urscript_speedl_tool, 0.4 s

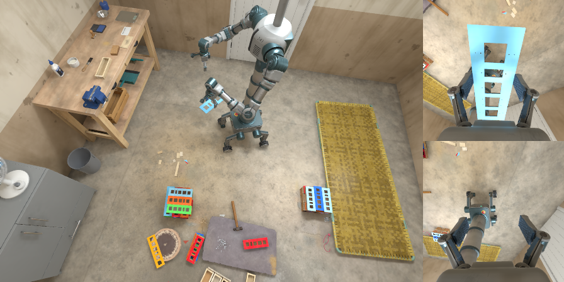R -56 1305 1309, -1 100 0, -16 0 99, 96. L 1 1308 936, 0 100 0, -70 0 72, 79. Base. Camera 2316, 0 90 43, 100 0 0

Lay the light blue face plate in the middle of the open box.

speedl(in_tool([0.000, 0.000, 0.000, 0.00, 0.00, 0.00]), a=5) # right
rq_move(0) # right
speedl(in_tool([0.000, 0.000, 0.000, 0.00, 0.00, 0.00]), a=5) # left
rq_move(69) # left
set_base([0.304, -0.112, -0.167])
